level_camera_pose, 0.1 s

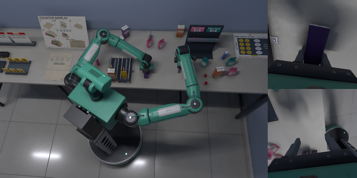R 250 1434 808, 0 100 -1, -8 -1 -100, 76. L 5 1639 879, 0 100 1, 100 0 -9, 39. Base. Camera 1658, -6 91 40, 100 6 0
R563859452500600499492499400076 L501910470500600501600500491039 B500500500

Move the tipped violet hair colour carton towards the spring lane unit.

L501911470499600501600501491056
